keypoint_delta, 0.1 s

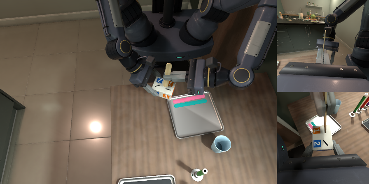R 39 710 389, 60 76 -24, -37 0 -93, 60. L 68 601 367, -94 26 21, 22 1 97, 1. Camera 857, -5 89 46, 100 5 0

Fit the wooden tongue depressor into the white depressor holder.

R500500500493499483507499517 L504502483508499523506499533
